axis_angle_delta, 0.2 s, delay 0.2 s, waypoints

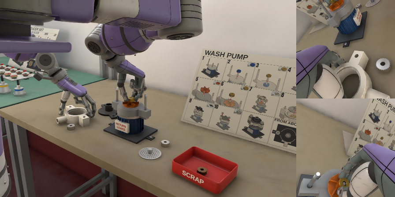R 470 2 128, 0 1 -100, 90 -43 0, 15, tips 15 31 124, 24 60 125, 6 62 125, -10 42 56. L 417 223 26, 0 1 -100, -57 82 0, 96, tips 15 12 123, 24 -105 124, 6 -107 126, -10 -40 66. Base. Camera -167 -525 416, 77 55 -33, 59 -81 3

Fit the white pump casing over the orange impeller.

right position: -0.1 -0.1 0.0; rotation: -0.03 0.01 -1.00 22.9; gripper: 0.1; thumb: 0.1 1.2 -0.4; index: -0.1 -0.7 -0.1; middle: 0.0 -0.6 -0.3; ring: 0.0 -0.1 0.1
left position: 0.0 0.0 0.0; thumb: 0.0 0.0 0.0; middle: 0.0 0.1 0.0; ring: 0.0 0.0 -0.1
base: -0.1 0.1 0.0
